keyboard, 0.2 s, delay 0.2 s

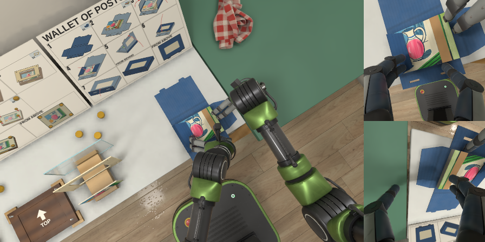R 152 904 236, -28 96 -4, -66 -22 -72, 102, tips 0 -61 146, 12 57 147, -12 60 147. L 80 916 113, -26 88 40, 97 22 14, 73, tips 0 45 145, 12 -46 147, -12 -46 147. Base. Camera 944, 0 98 19, 100 0 0

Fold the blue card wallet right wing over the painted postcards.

R> a1 r6 s7 k6 e3 j4 x6 index 0 -2 0 middle 0 1 0 L> z7 thumb 0 1 0
